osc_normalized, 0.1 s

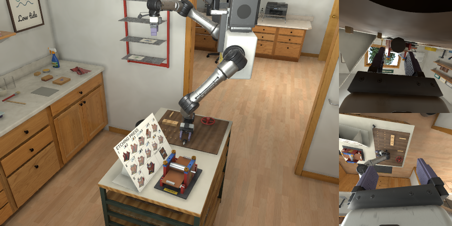R 544 -87 699, 0 0 -100, 0 -100 0, 94. L 315 217 54, 16 87 -46, -98 18 0, 49. Base. Camera 345 1841 1195, 4 -86 -50, -100 -5 1

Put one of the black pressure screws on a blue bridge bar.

[0.000, 0.000, 0.000, 0.000, 0.000, 0.000, -1.00, 0.001, 0.000, -0.036, 0.000, 0.000, 0.000, -0.03, 0.000, 0.000, 0.000]
